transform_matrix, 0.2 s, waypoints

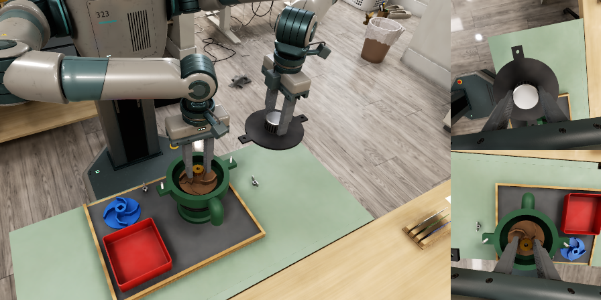R 640 -2 165, 0 0 -100, -9 -100 0, 35. L 624 227 214, 0 0 -100, 100 -5 0, 54. Base. Camera 1121 -231 781, -59 37 -72, 49 87 5
right matrix: 0.996 -0.092 -0.001 0.640 -0.092 -0.996 0.000 -0.002 -0.001 0.000 -1.000 0.165; gripper: 0.035
left matrix: 0.048 0.999 -0.004 0.624 0.999 -0.048 -0.003 0.227 -0.003 -0.003 -1.000 0.214; gripper: 0.054
base: 0.000 0.000 0.000

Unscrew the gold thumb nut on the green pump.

right matrix: 0.885 -0.466 -0.002 0.639 -0.466 -0.885 -0.001 -0.002 -0.001 0.002 -1.000 0.165
left matrix: 0.048 0.999 -0.003 0.624 0.999 -0.048 -0.001 0.227 -0.002 -0.003 -1.000 0.214; gripper: 0.044
